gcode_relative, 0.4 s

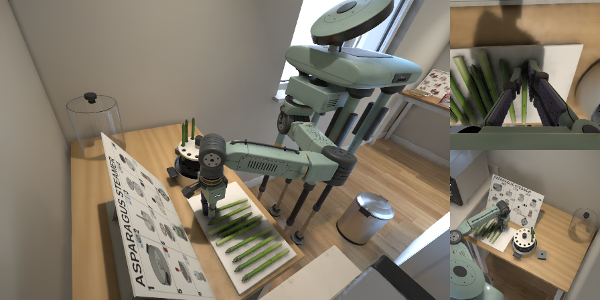R 710 187 872, -6 0 -100, 1 -100 0, 10. Base. Camera 925 543 1423, -45 -67 -59, -87 47 12

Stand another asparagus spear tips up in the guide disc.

G91 G1 X0.0 Y-0.5 Z18.8 A0.0 B0.0 C0.9 S7.5
